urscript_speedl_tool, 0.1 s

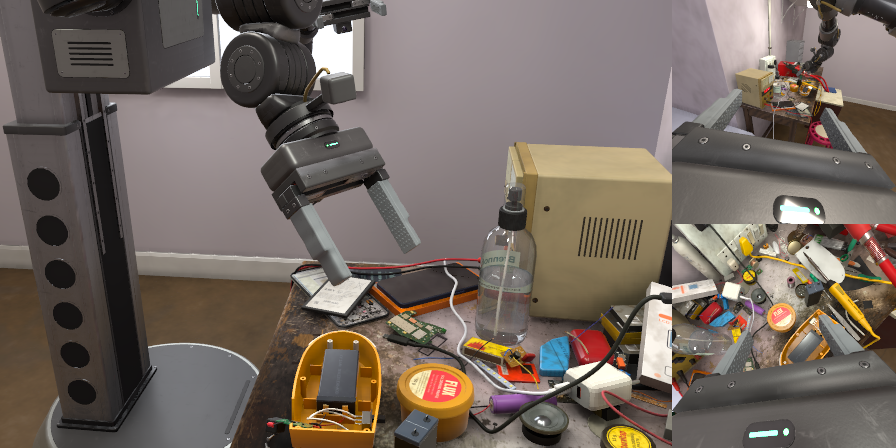R 34 251 545, 49 73 -48, -68 -3 -73, 92. L 28 87 1250, 22 7 -97, -96 17 -20, 110. Camera 412, 0 38 93, 100 0 0

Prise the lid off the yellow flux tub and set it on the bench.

speedl(in_tool([-0.052, -0.041, 0.181, 0.14, -0.27, 0.00]), a=5) # right
rq_move(42) # right
speedl(in_tool([0.000, 0.000, 0.000, 0.00, 0.00, 0.00]), a=5) # left
rq_move(0) # left
